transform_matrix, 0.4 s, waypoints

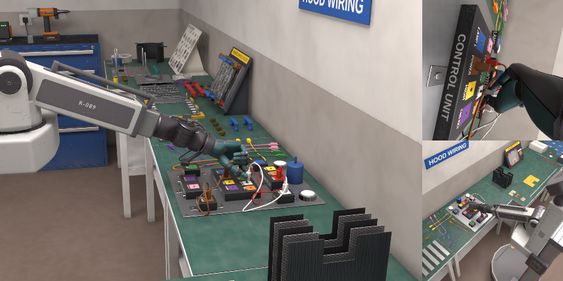R 686 76 59, 57 -58 -59, 72 70 1, 0, tips 15 39 121, 16 61 122, 7 33 70, -8 28 64, -17 31 57. Base. Camera 357 -1375 678, 14 93 -33, 99 -15 0
matrix: -0.406 0.715 0.568 0.686 0.422 0.699 -0.577 0.076 -0.810 0.005 -0.586 0.059; gripper: 0.000; thumb: 0.015 0.039 0.121; index: 0.016 0.061 0.122; middle: 0.007 0.033 0.070; ring: -0.008 0.028 0.064; little: -0.017 0.031 0.057
base: 0.000 0.000 0.000

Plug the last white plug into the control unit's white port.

matrix: -0.407 0.715 0.568 0.682 0.423 0.699 -0.577 0.077 -0.810 0.005 -0.587 0.056; thumb: 0.017 0.054 0.114; index: 0.018 0.047 0.118; ring: -0.009 0.029 0.063; little: -0.016 0.031 0.058
